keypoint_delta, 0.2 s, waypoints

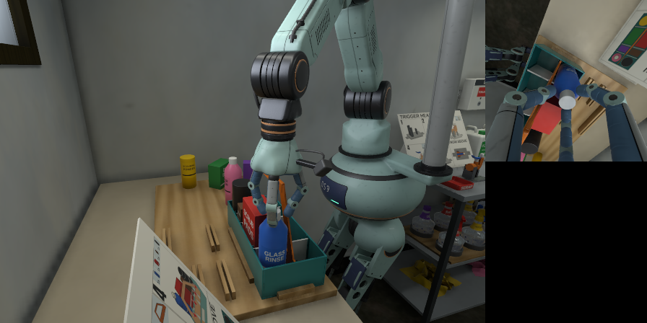R 61 266 457, 0 100 0, -96 0 -28, 38, tips 0 -27 146, 23 13 146, -23 14 146. Base. Camera 455, 0 33 94, 100 0 0

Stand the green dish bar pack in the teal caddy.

R500500500504500501496500499t500500500i500500500m500500500 B500500500
